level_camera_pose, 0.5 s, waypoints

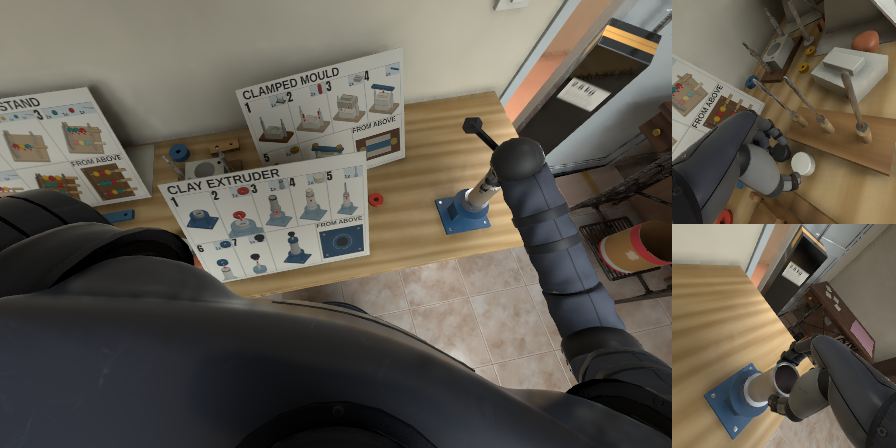R 363 581 338, 0 100 1, 82 0 58, 39, tips 15 19 124, 24 73 125, 6 73 125, -10 43 56, -22 42 51. L -612 693 185, 0 100 1, -49 1 -87, 28, tips 15 -17 125, 15 -76 126, 6 -43 75, -10 -40 66, -21 -39 59. Base. Head 18 68. Camera 758, 0 93 37, 100 0 0
R591645334500600501582500558039t500500500i500500500m500500500r500500500l500500500 L347673296500600501451501413028t500500500i500500500m500500500r500500500l500500500 B500500500 E500500

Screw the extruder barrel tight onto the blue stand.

R590645335500600500590500545024t504520495i499491498m500491497 L347673296500600501451501413029l499500500
